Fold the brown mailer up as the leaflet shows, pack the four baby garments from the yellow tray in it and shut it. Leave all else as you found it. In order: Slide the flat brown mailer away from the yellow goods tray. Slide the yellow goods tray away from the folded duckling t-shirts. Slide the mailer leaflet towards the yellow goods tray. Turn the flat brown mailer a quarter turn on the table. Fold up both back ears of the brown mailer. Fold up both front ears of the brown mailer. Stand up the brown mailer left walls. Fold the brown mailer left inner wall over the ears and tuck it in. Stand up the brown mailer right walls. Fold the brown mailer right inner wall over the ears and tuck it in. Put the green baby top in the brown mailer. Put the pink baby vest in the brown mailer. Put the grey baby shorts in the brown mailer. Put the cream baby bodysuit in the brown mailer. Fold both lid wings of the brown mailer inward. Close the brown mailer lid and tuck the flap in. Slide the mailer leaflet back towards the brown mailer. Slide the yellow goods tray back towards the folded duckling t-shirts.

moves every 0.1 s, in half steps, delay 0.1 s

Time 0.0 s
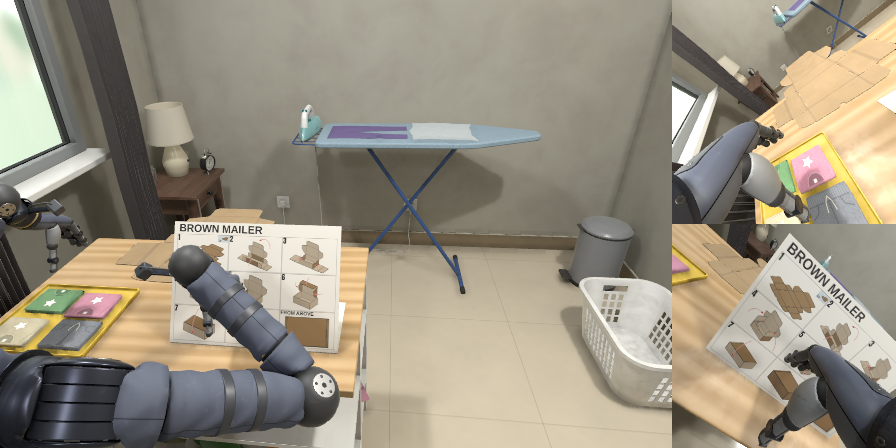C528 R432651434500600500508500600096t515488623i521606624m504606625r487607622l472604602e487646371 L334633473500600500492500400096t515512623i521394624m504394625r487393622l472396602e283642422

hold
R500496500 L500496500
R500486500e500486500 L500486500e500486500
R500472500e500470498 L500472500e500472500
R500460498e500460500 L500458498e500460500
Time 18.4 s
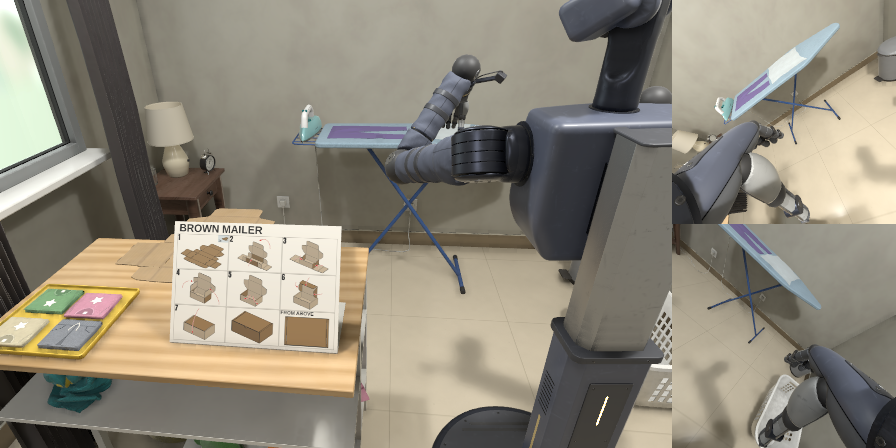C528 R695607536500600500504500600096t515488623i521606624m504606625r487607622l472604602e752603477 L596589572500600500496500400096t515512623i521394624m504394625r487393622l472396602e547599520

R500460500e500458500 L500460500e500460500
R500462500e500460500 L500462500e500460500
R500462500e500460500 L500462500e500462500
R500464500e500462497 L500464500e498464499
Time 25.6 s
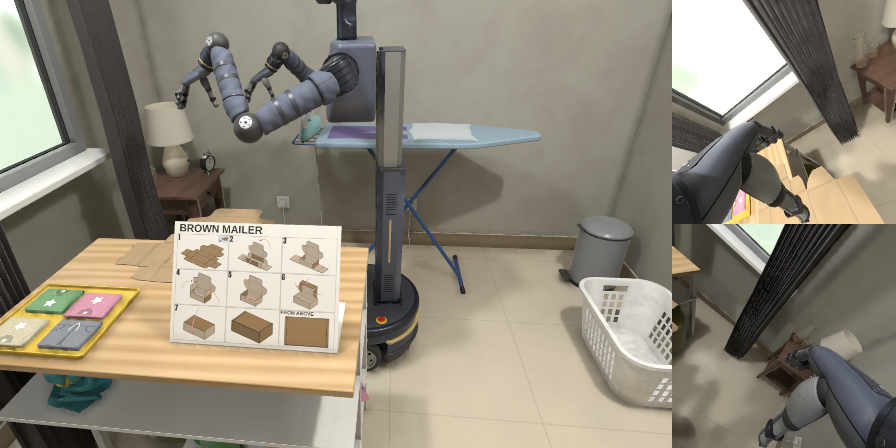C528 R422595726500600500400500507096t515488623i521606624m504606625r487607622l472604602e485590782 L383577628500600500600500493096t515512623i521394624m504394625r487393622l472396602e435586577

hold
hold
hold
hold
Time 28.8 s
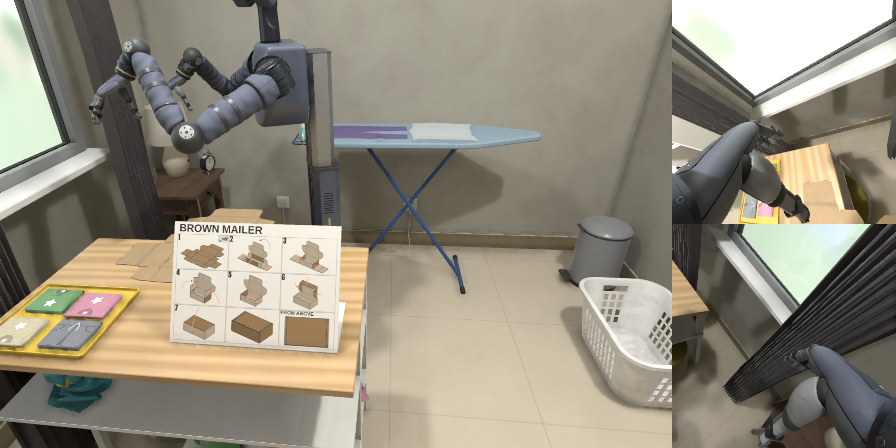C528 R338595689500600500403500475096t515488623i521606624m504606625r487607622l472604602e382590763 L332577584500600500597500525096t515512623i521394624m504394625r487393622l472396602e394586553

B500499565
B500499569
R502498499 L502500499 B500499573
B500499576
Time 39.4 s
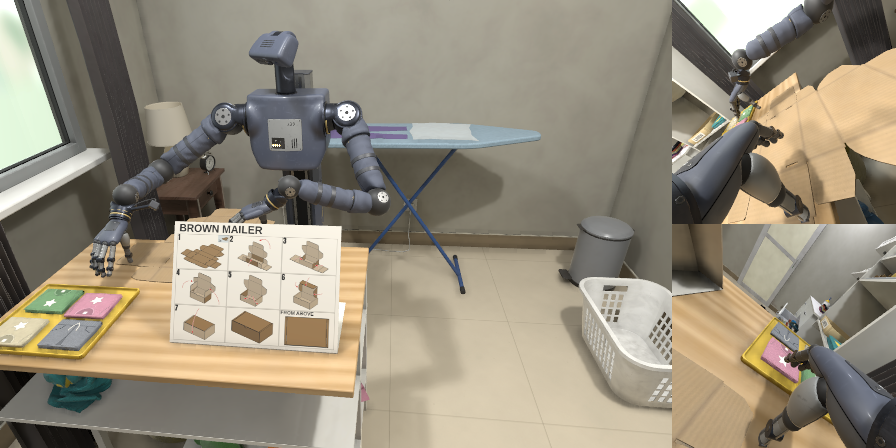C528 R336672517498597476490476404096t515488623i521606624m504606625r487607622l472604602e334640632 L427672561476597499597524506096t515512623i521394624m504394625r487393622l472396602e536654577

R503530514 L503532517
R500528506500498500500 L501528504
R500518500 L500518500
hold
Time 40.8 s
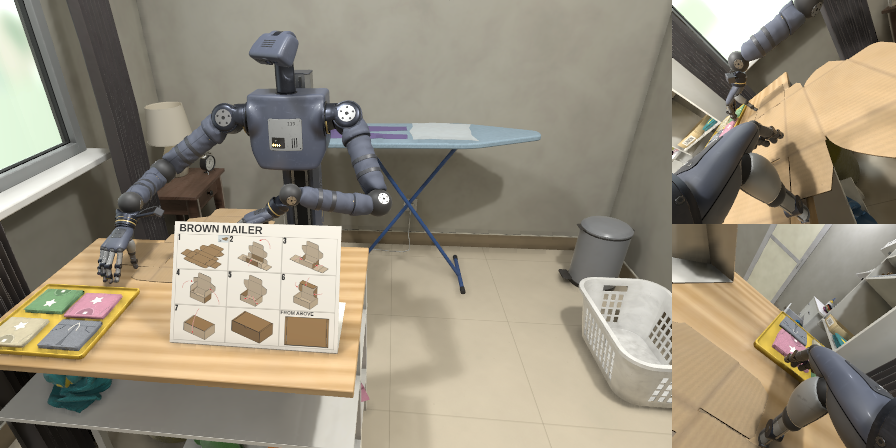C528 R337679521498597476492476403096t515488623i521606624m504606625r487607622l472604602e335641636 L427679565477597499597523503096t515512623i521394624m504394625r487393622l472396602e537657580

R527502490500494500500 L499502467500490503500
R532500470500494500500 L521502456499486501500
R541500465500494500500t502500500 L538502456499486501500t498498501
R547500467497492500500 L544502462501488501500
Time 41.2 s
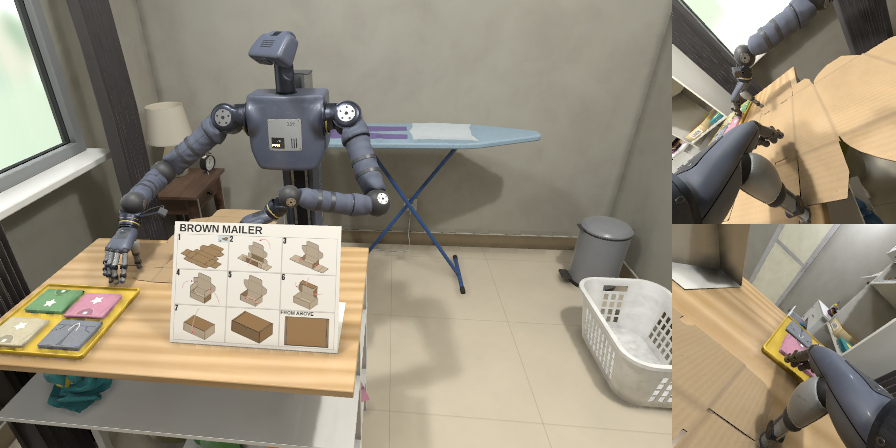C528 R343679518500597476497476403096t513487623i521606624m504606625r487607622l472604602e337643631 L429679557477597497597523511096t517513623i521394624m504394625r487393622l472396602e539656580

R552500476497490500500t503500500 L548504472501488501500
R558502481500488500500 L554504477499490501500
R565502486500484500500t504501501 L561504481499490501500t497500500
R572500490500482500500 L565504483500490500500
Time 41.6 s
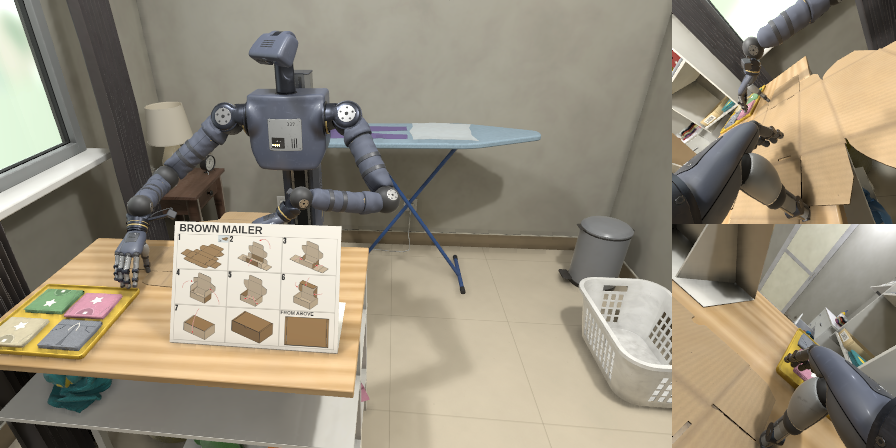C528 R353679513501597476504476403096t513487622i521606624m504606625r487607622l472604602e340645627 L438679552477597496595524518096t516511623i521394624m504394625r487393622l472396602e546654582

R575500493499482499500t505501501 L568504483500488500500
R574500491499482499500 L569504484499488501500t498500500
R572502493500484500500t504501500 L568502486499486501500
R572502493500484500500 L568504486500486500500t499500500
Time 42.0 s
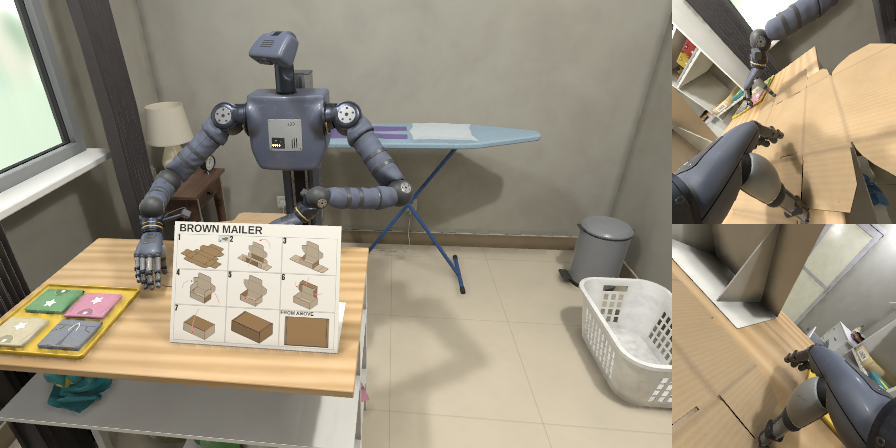C528 R369679511505597476518476405096t515488623i521606624m504606625r487607622l472604602e343647622 L452679548477597493593524526096t514512623i521394624m504394625r487393622l472396602e558651587

R568500494499486499500 L564504484501486501500
R561500496499488499500 L559502486501486501500
R557500497500488500500 L554502486500486500500t500499500
R551500497500488500500 L549502487499488501500
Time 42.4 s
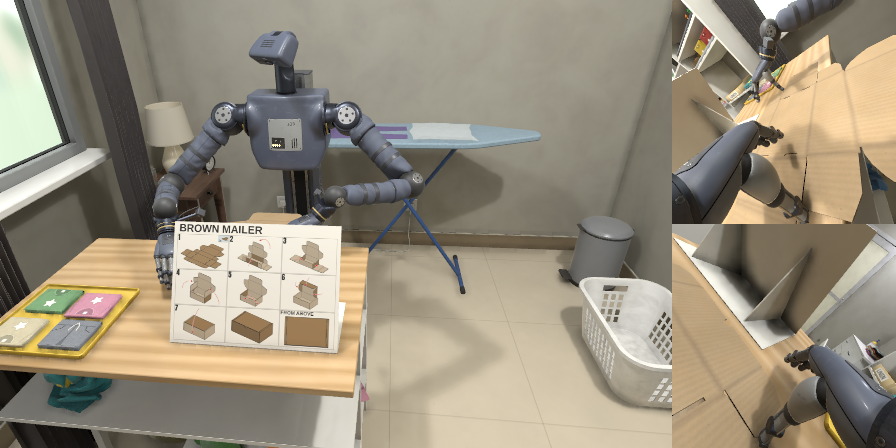C528 R386679510507597477529476408096t516488623i521606624m504606625r487607622l472604602e348650617 L467679544478597491590524538096t514513623i521394624m504394625r487393622l472396602e570644595

R547500498499490499500t503500501 L545502489499488501500
R540502500499492499500t504500501 L541504493500490500500t500499500
R524502501t503500501 L524504496500494500500
R508502500500498500500
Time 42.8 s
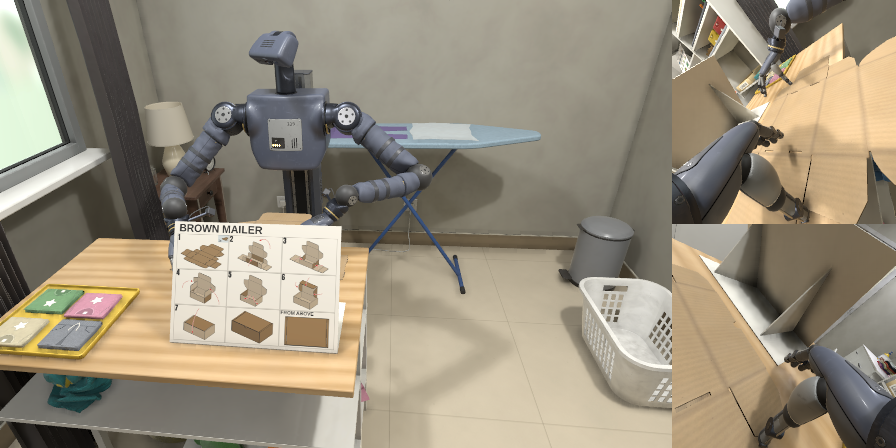C528 R395679510509597477536475410096t516488623i521606624m504606625r487607622l472604602e351651615 L476679542479597489586524545096t515512623i521394624m504394625r487393622l472396602e576640599

hold
Rt503501500 L500504500
hold
Rt503501500
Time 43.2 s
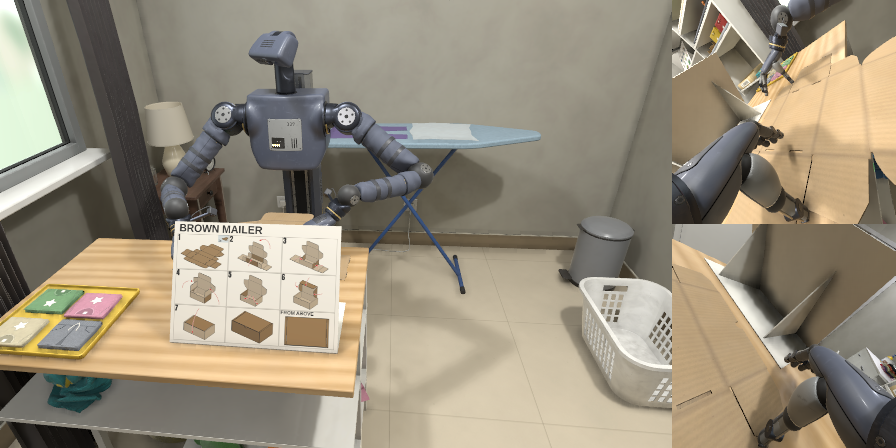C528 R395679510509597478537476410096t515488623i521606624m504606625r487607622l472604602e351651614 L477679542479597489586524545096t515512623i521394624m504394625r487393622l472396602e576640599

Lt500499500
Lt500498500
Rt504501501 Lt500496500
Rt503502501 Lt500496501
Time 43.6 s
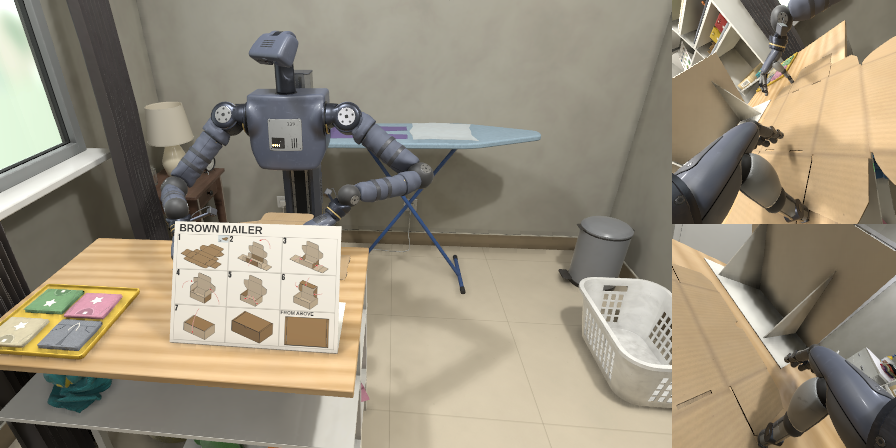C528 R395679510509597478537476410096t516487622i521606624m504606625r487607622l472604602e351651614 L477679542479597489586523545096t515512622i521394624m504394625r487393622l472396602e576640599

hold
Rt502501500 Lt500497501
hold
Rt501501500
hold
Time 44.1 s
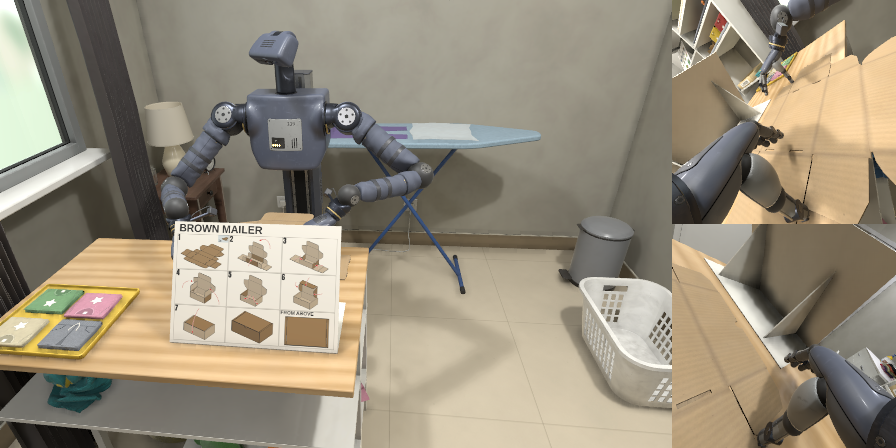C528 R395679510509597478537476410096t516488623i521606624m504606625r487607622l472604602e351651614 L477679542480597489586523545096t515511623i521394624m504394625r487393622l472396602e576640599

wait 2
Rt501502501
hold
Rt500503500
hold
Rt501503500
Rt502504501
Rt501505502
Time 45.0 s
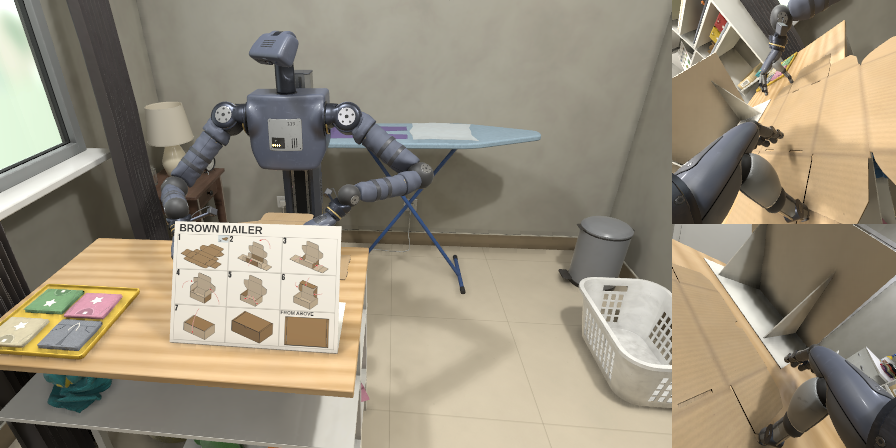C528 R395679510509597478537476410096t516489622i521606624m504606625r487607622l472604602e351651614 L477679542480597489586523545096t515511623i521394624m504394625r487393622l472396602e576640599

Rt501506502
Rt501505501
Rt501503500
Rt501501500
hold
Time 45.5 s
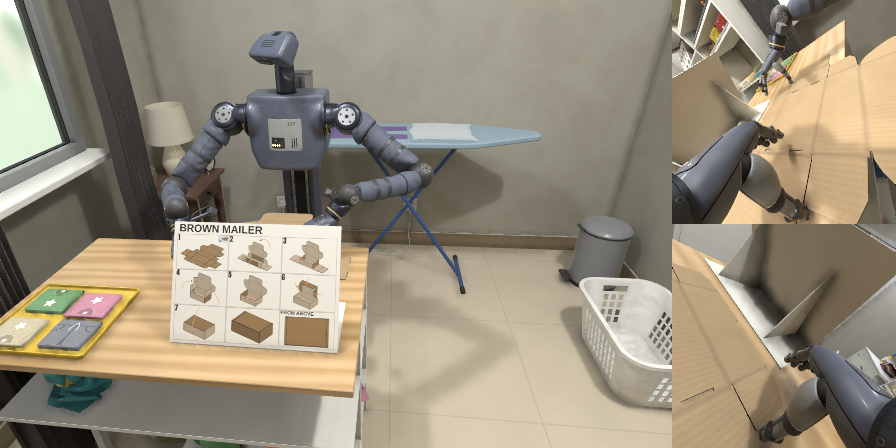C528 R395679510509597478537476410096t516492623i521606624m504606625r487607622l472604602e351651614 L477679542480597489586523545096t515511623i521394624m504394625r487393622l472396602e576640599

hold
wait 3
R480468497500504500500t500513502i500494501m500493500r500493500l500495503
R458436494503508500500t499517502i500488501m500488500r500488500l500491505
R432442494506512500500t499514501i500487501m500488500r500488500l500491504
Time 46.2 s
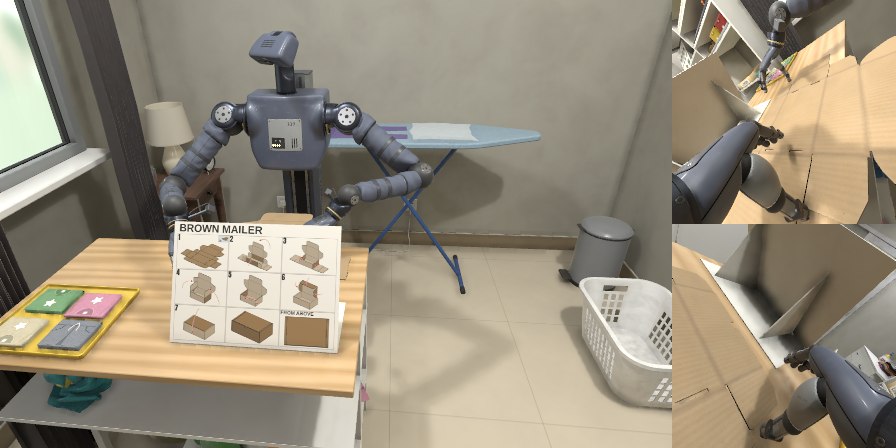C528 R391672509508597478534477409082t516502625i521599626m504600625r488600622l472600605e348648613 L477679542480597489586523545096t516511623i521394624m504394625r487393622l472396602e576640599

R414468496508516500500t499509500i500488500m500488500r500488500l501490504
R402482496508520500500t500507499i500489500m500488500r500488500l501492503
R401486495510522501500t500507499i500489500m500488500r500488500l500487502
R402488496510522501500t500508500i500489500m500488500r500488500l500486501
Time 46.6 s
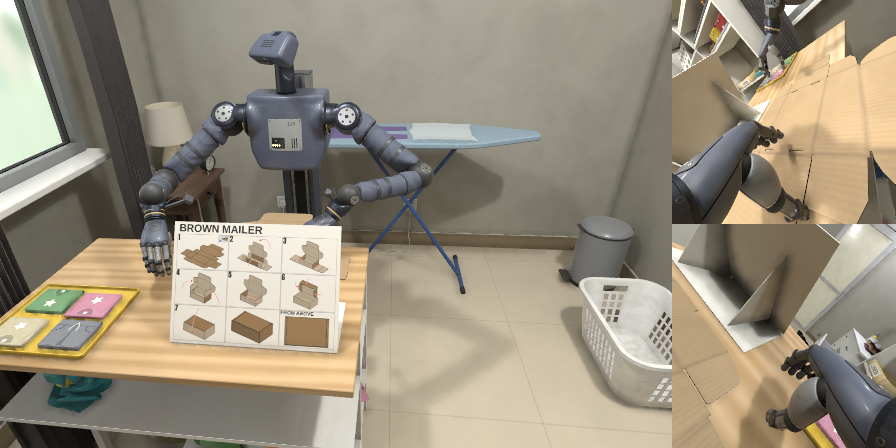C528 R373667509506598483523482404058t515512625i521585626m504586625r488586622l473589609e344644614 L477679542480597489586523545096t515511623i521394624m504394625r487393622l472396602e576640599

R402488496510520501500t500509500i500488500m500488500r500488500
R400488496510520501500t500509500i500488500m500488500r500488500l500491499
R400488496510520501500t500509500i500494500m500490500r500493500l500491500
R402488496510520501500t500502500i500494500m500495500r500495500l500496500
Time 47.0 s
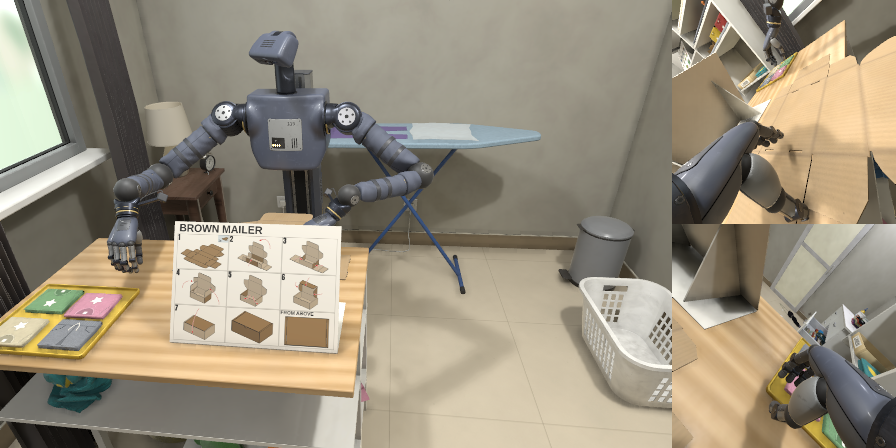C528 R349664508503600491506491401031t515524624i521570626m504570625r488570622l472572609e339637614 L477679542480597489586523545096t515511623i521394624m504394625r487393622l472396602e576640599

R404488495508522503500t500503500m500497500r500497500l500497500
R402492496510522504500t500503499i500496499
R405502496510520501500t501511497i500494498m500496499
R429534497507514501500t500501500i500501500m500499500l500499500
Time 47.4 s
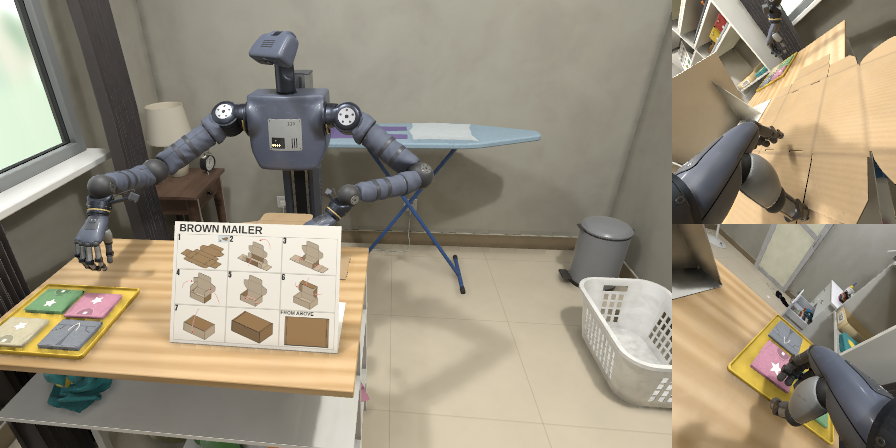C528 R328663508501600498490498401021t515529624i521564625m504566625r488567622l472569609e338631610 L477679542480597489586523545096t515510623i521394624m504394625r487393622l472396602e576640599

R459562499504508501500i500502501
R484550499501504501500
Rm500501500
R500502500
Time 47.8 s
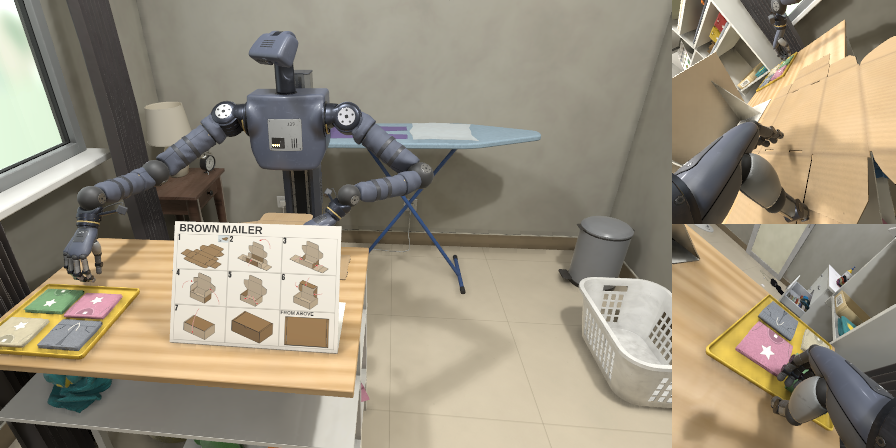C528 R322672508501600500486500401023t515528624i521567626m504566625r488567622l472569609e339633609 L477679542480597489586523545096t515511623i521394624m504394625r487393622l472396602e576640599

hold
hold
hold
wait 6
R506520494
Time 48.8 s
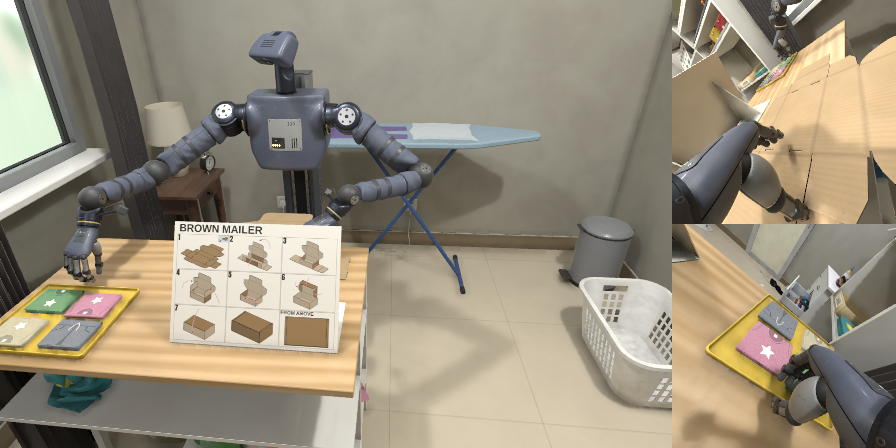C528 R322672508500600500486500401024t515528624i521567626m504566625r488567622l472569609e339633609 L477679542480597489586523545096t515510623i521394624m504394625r487393622l472396602e576640599

R510542490
R507548493
R503540497
R500522500
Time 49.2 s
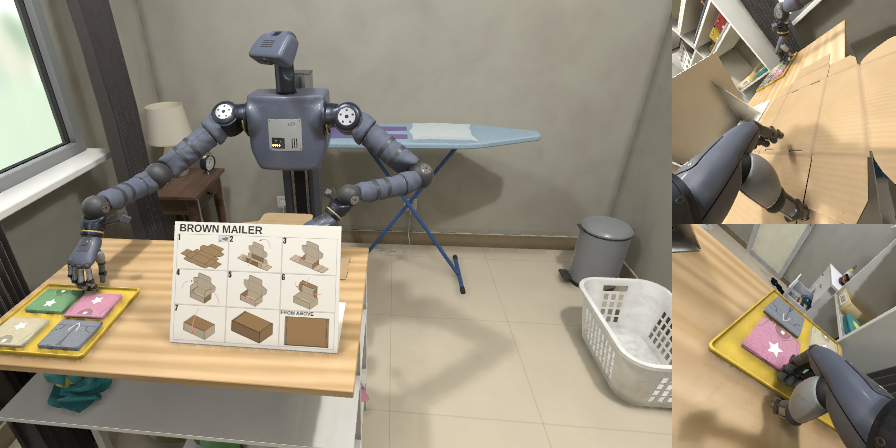C528 R323680506500600500486500401024t515528624i521566626m504566625r488567622l472569609e342636608 L477679542480597489586523545096t515510623i521394624m504394625r487393622l472396602e576640599

R500508500
hold
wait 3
Rt500505500i500494500m500496500r500495500l500495500
hold
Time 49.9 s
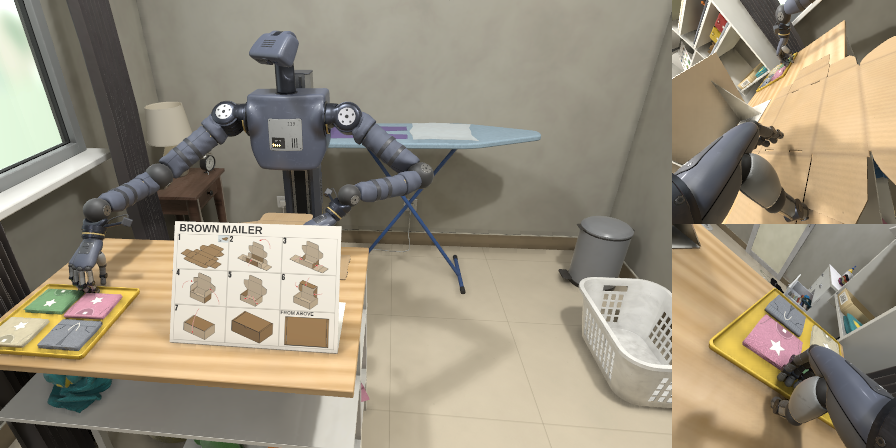C528 R323681506500600499486499401022t515528624i521566626m504565625r488566622l472568609e342636608 L477679542479597489586523545096t515510623i521394624m504394625r487393622l472396602e576640599

Ri500494500m500496500r500495500l500495500
Rt500504500i500493499m500495500r500495500l500495500
Rt500504500i500493499r500495500l500495500
Rt500504500i500493499m500495500r500495500l500495500
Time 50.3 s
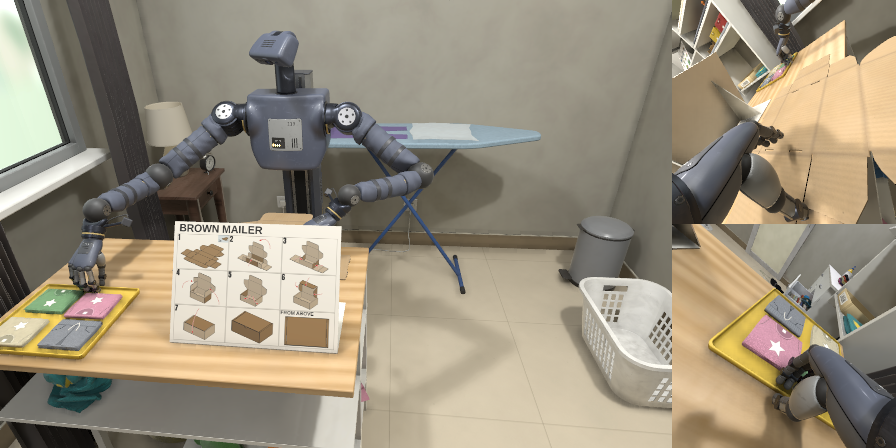C528 R323681506500600499486499401009t515534624i521558625m504559625r488559622l472561609e342636608 L477679542479597489586523545096t515510623i521394624m504394625r487393622l472396602e576640599

Rt500504500i500495500m500495500r500494500l500495500
Rt500504500i500495500m500495500r500494500l500495500
Rt500504500i500495500m500495500r500495500l500495500
Rt500503499i500497499m500499500l501495500
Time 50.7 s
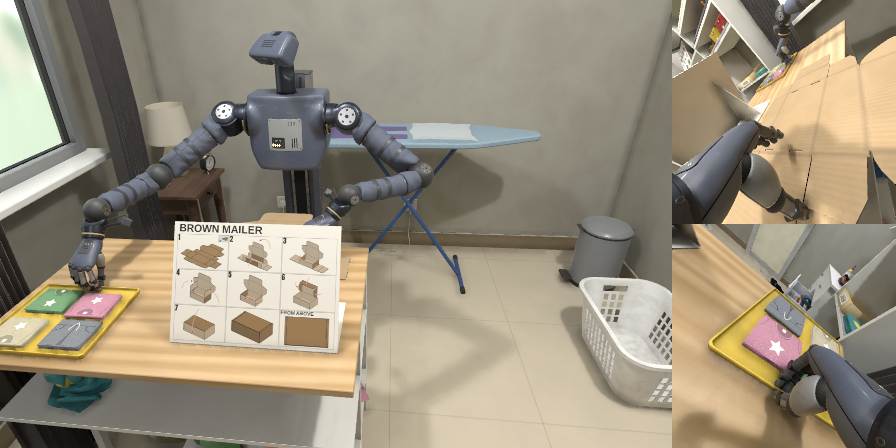C528 R323681506500600499486499401002t515537625i521554626m504554626r487553622l472554609e342636608 L477679542479597489586523545096t515510623i521394624m504394625r487393622l472396602e576640599

Rt501516494i499492496m500497498r500497498
Rt503527487i499487493m500494496r501495498
Rt504531484i499484492m501493495r501494498
Rm501492496r501495498l500499500
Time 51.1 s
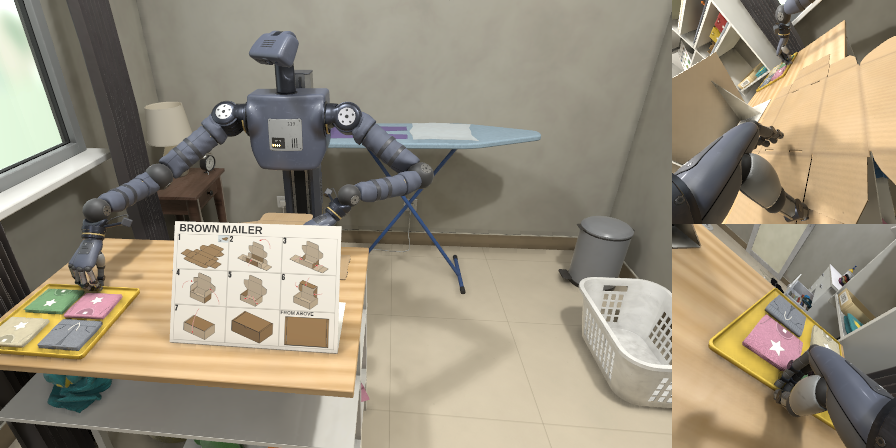C528 R323681506500600499486499401000t516539624i524552625m504553625r487553622l473551609e342636608 L477679542479597489586523545096t515510623i521394624m504394625r487393622l472396602e576640599

R501506504t503530485r501494497
R504506513m500494498
R504506521
R503506528e483498531
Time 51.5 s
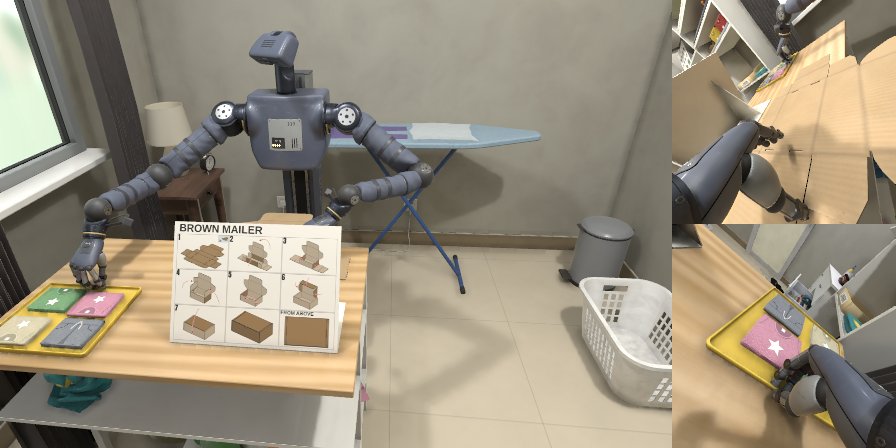C528 R324681508500600499486499401000t518538624i528551624m504552624r488552622l473550609e341637610 L477679542479597489586523545096t515510623i521394624m504394625r487393622l472396602e576640599

R504506533i492485493m500494497
R506506537
R506506542
R504506549
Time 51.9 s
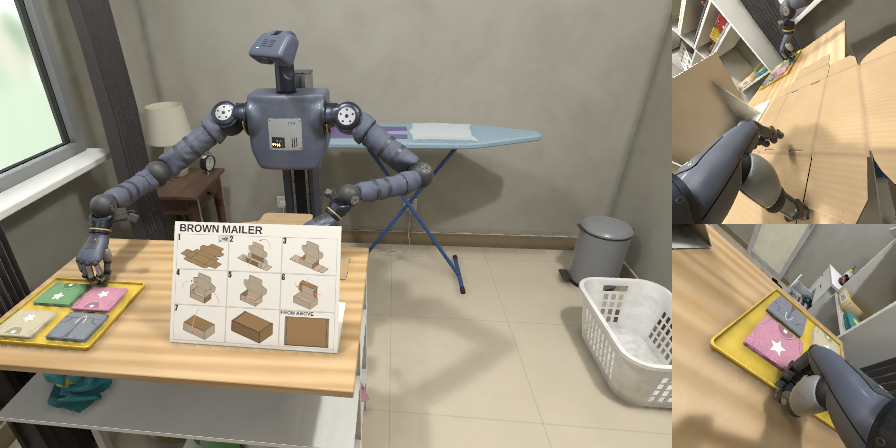C528 R325681515500600499486499401000t514540624i519553625m504553625r487552622l473550609e338637617 L477679542479597489586523545096t515510623i521394624m504394625r487393622l472396602e576640599

R504506558
R509506565
R510506572
R510506578
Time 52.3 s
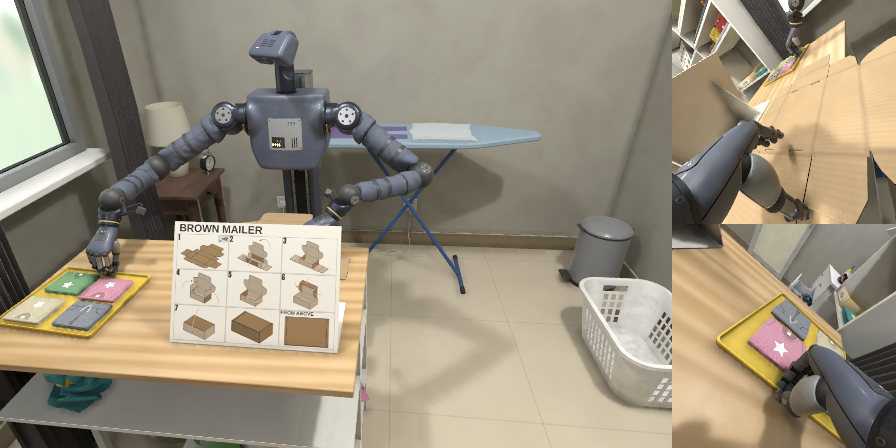C528 R326681527500600498486499401000t514540624i518553625m504553625r488551621l473550609e333635630 L477679542479597489586523545096t515510623i521394624m504394625r487393622l472396602e576640599

R510506581
R512506582
R512506582
R512506582t505530485i502484493m501493496r500497499
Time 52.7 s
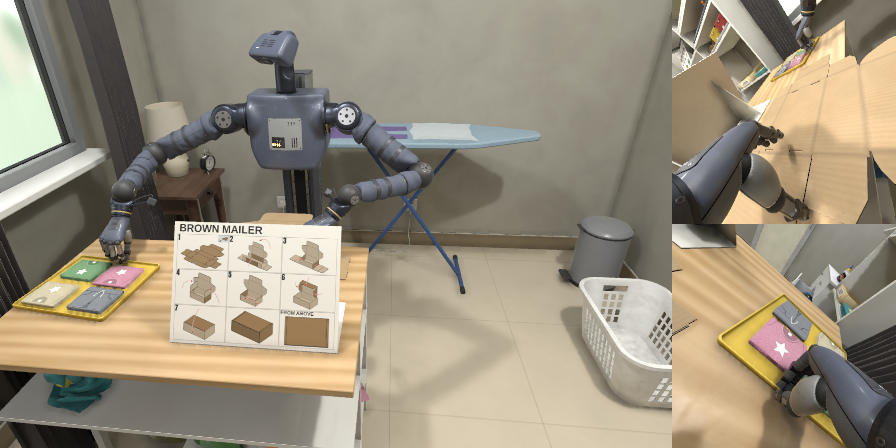C528 R329681546500600498486498401000t514540624i517553625m504553625r488551621l473550609e325623650 L477679542479597489586523545096t515510623i521394624m504394625r487393622l472396602e576640599

R512506579503500500500e469362537
R513506572e473318496
R514508565e490326473
R511508565e504382484
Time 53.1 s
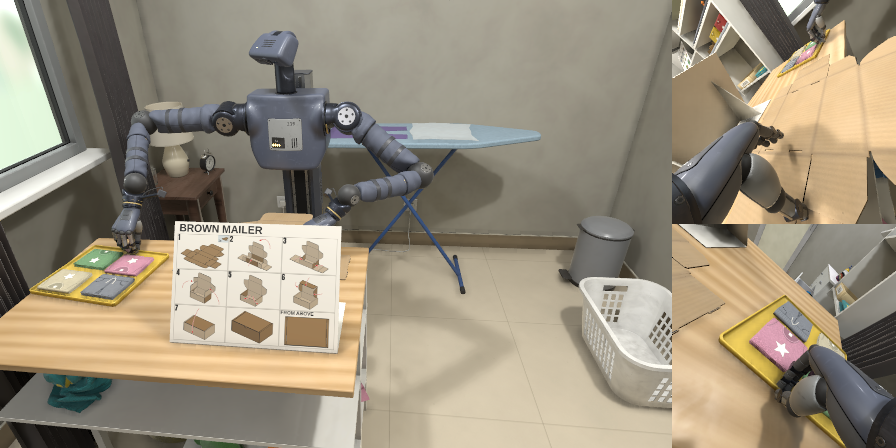C528 R331681561499600498486498401000t514540624i517553625m505553625r487550621l473550609e320590652 L477679542479597489586523545096t515510623i521394624m504394625r487393622l472396602e576640599

R510508564
R506508557
R507508547504500499500
R506508540
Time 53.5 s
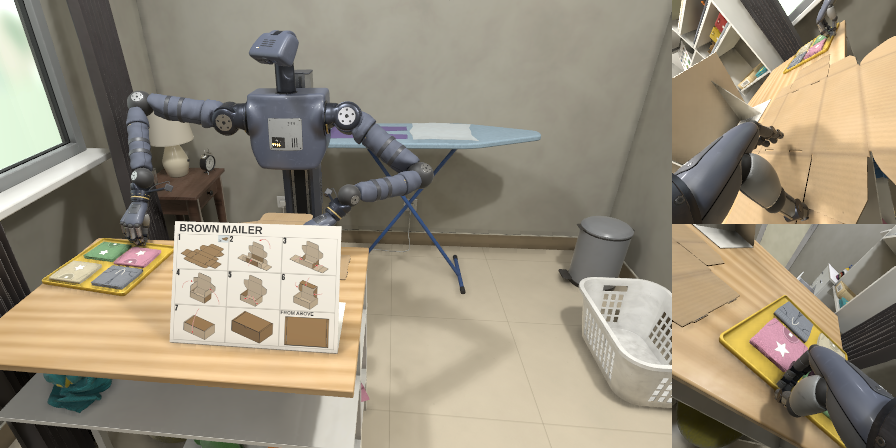C528 R332681571500600498486498401000t514540624i517553625m505553625r487550621l473550609e322580653 L477679542479597489586523545096t515510623i521394624m504394625r487393622l472396602e576640599

R506508534
R504508530i502482492
R503508525
hold
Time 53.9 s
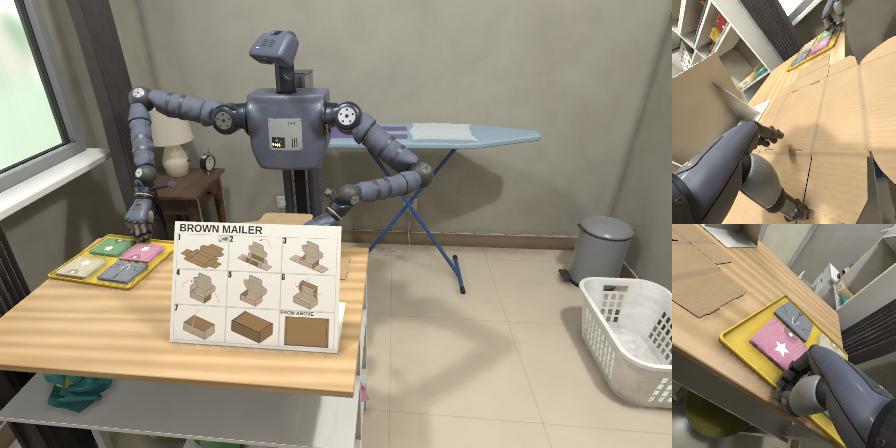C528 R333681577500600499486499401000t516540624i521553625m505552624r487550621l473550609e323576657 L477679542479597489586523545096t515510623i521394624m504394625r487393622l472396602e576640599

Rt503529485i498484492
hold
hold
Ri503482493
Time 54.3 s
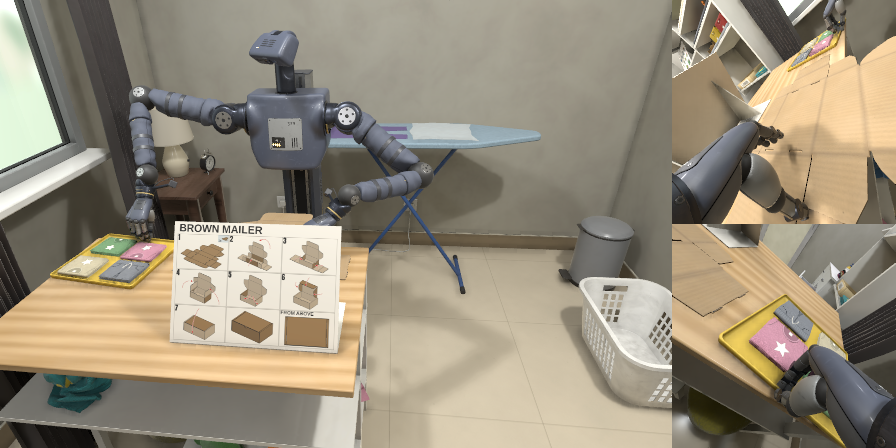C528 R334681578500600499486499401000t515540624i517553624m505552624r487550621l473550609e323576657 L477679542479597489586523545096t515510623i521394624m504394625r487393622l472396602e576640599

R499506504
Rt503524489i503485494m500494497
Rt501509497i502495498m500498499r500499500
Rt500499500i500501499m500501500r500501500l500501500
Rt499498500i499502500m500502500r500502500l500502500
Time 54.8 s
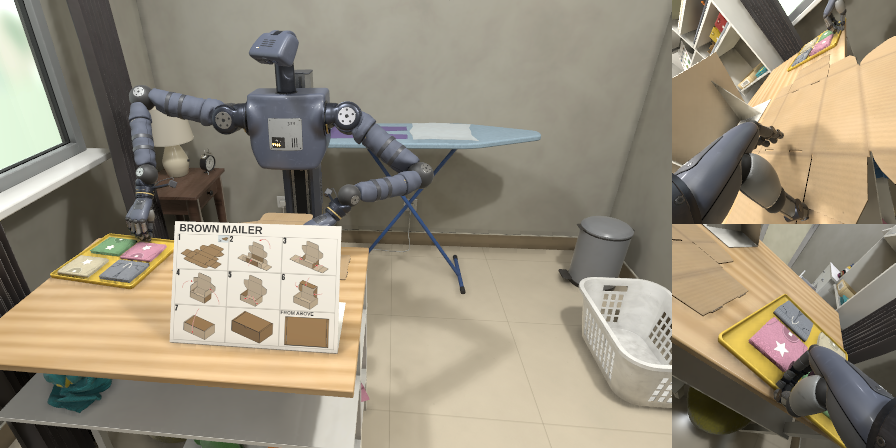C528 R333681578500600499486499401000t515539624i518554625m504553625r487551621l473550609e323576657 L477679542479597489586523545096t515510623i521394624m504394625r487393622l472396602e576640599

Rt500497500i499503500m500503500r500504500l500504500
Rt500497500i499504500m500504500r500504500l500505500
Rt500490500i500512500m500511500r500516500l500514500
Rt500488500i501517500m500509500r500513500l500518500
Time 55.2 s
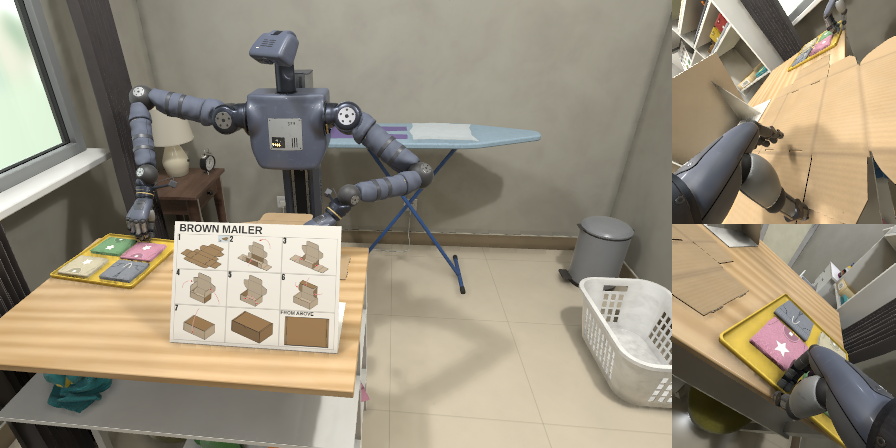C528 R334681578500600499486500401006t515535624i517556624m504557624r487555621l473555609e323576657 L477679542479597489586523545096t515510623i521394624m504394625r487393622l472396602e576640599

Rt500490500i502520500m500509500l498514500
Ri504518501m500510501r500506500l500508500
Ri504513501m500510501
Ri504508501m500509501
